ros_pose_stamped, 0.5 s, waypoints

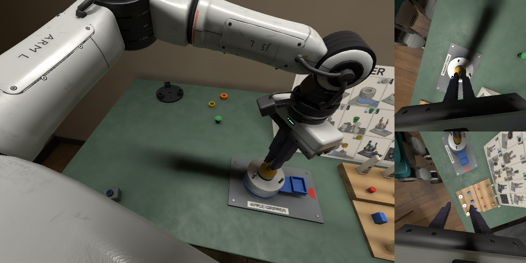R 401 -329 308, -1 0 -100, 96 -28 -1, 57. L 425 -36 139, 0 0 -100, 70 71 0, 11. Base. Camera 140 35 511, 59 29 -76, 44 -90 0
right_pose: {position: {x: 0.4010, y: -0.3295, z: 0.3084}, orientation: {x: -0.799, y: -0.601, z: 0.002, w: 0.002}}
right_gripper: {position: 0.0571}
left_pose: {position: {x: 0.4249, y: -0.0363, z: 0.1387}, orientation: {x: -0.380, y: -0.925, z: 0.000, w: 0.002}}
left_gripper: {position: 0.0111}
base: {forward: 0.0000, left: 0.0000, turn_left: 0.000}

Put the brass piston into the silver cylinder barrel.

right_pose: {position: {x: 0.4008, y: -0.3294, z: 0.3084}, orientation: {x: -0.799, y: -0.601, z: 0.002, w: 0.002}}
left_pose: {position: {x: 0.4250, y: -0.0363, z: 0.1310}, orientation: {x: -0.381, y: -0.924, z: -0.001, w: 0.001}}
left_gripper: {position: 0.0004}
